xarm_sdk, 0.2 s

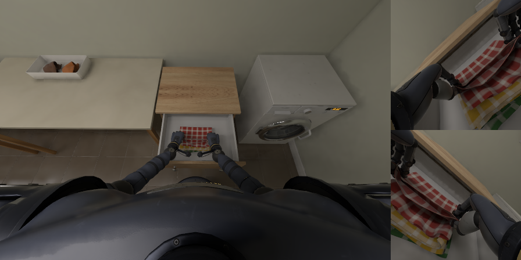R 461 -94 747, 34 5 -94, 93 11 35, 0, tips 15 33 123, 22 47 124, 4 47 126, -13 47 122, -27 49 109. L 470 92 747, 34 -8 -94, -91 20 -35, 0, tips 16 -40 125, 22 -52 126, 8 -51 126, -13 -47 122, -27 -49 109. Base. Head 0 64. Camera 112 0 1605, 44 0 -90, 0 -100 0
right.set_servo_cartesian([461.3, -93.7, 747.4, 159.7, -0.2, 97.0])
right.set_gripper_position(0)
right.move_thumb(15.2, 32.9, 123.4)
right.move_index(21.5, 46.7, 124.5)
right.move_middle(4.5, 47.0, 125.7)
right.move_ring(-12.6, 47.0, 122.2)
right.move_little(-27.3, 49.1, 109.2)
left.set_servo_cartesian([470.3, 92.0, 747.2, -159.5, -0.1, -102.7])
left.set_gripper_position(0)
left.move_thumb(15.6, -39.8, 125.0)
left.move_index(22.2, -52.2, 126.3)
left.move_middle(8.3, -50.7, 125.8)
left.move_ring(-12.8, -47.3, 121.9)
left.move_little(-27.2, -48.9, 109.5)
base.move(0.0, 0.0, 0.0)
head.move(0.0, 63.9)

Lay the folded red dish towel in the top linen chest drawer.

right.set_servo_cartesian([461.2, -94.3, 747.3, 159.7, -0.1, 97.0])
right.move_thumb(17.7, 54.4, 115.4)
right.move_index(20.0, 42.7, 121.4)
right.move_middle(4.0, 48.0, 122.7)
right.move_ring(-13.1, 55.5, 122.6)
right.move_little(-28.8, 57.1, 110.3)
left.set_servo_cartesian([470.4, 92.6, 747.0, -159.5, -0.1, -102.7])
left.move_thumb(18.1, -61.3, 113.5)
left.move_index(20.2, -42.7, 121.3)
left.move_middle(4.8, -48.2, 122.3)
left.move_ring(-12.8, -54.8, 122.4)
left.move_little(-28.7, -57.4, 110.0)
base.move(0.1, 0.0, 0.0)
